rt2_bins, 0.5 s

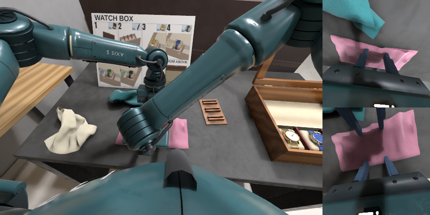R 311 62 27, 36 0 -93, 1 -100 0, 44. L 404 60 28, -29 -1 -96, 0 -100 1, 44. Base. Head 6 49. Camera 107 8 429, 66 7 -75, 10 -100 0

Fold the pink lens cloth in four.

0 128 128 125 128 128 128 152 128 128 125 128 128 128 152 128 128 128 128 128
